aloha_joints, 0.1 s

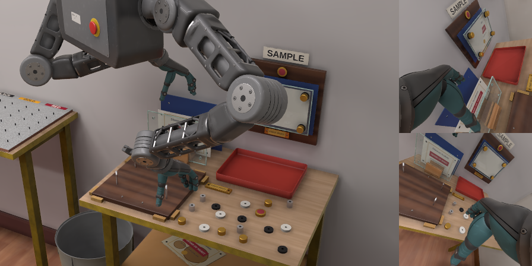R joints -10 74 -103 130 -65 -71 115, 14 -252 147, 1 -1 -100, 99 17 0, 96, tips 15 -12 123, 21 106 124, 4 106 125, -13 107 122. L joints -32 13 -34 142 -22 -74 22, 277 82 259, -1 1 -100, -98 18 1, 96, tips 15 12 123, 21 -106 124, 4 -106 125, -13 -107 122. Torso joints 587. Base. Camera -733 -1284 1025, 55 68 -47, 78 -62 1
[-0.559, 0.223, -0.594, 2.471, -0.392, -1.292, 0.385, 1.00, 0.015, 0.012, 0.123, 0.021, -0.106, 0.124, 0.004, -0.106, 0.125, -0.013, -0.107, 0.122, -0.171, 1.296, -1.792, 2.262, -1.140, -1.231, 2.008, 1.00, 0.015, -0.012, 0.123, 0.021, 0.106, 0.124, 0.004, 0.106, 0.125, -0.013, 0.107, 0.122, 0.587, 0.000, 0.000, 0.000]

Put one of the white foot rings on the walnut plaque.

[-0.558, 0.222, -0.596, 2.470, -0.396, -1.293, 0.385, 1.00, 0.015, 0.012, 0.123, 0.021, -0.106, 0.124, 0.004, -0.106, 0.125, -0.013, -0.107, 0.122, -0.171, 1.296, -1.792, 2.262, -1.141, -1.231, 2.008, 1.00, 0.015, -0.012, 0.123, 0.021, 0.106, 0.124, 0.004, 0.106, 0.125, -0.013, 0.107, 0.122, 0.587, 0.006, -0.014, 0.113]
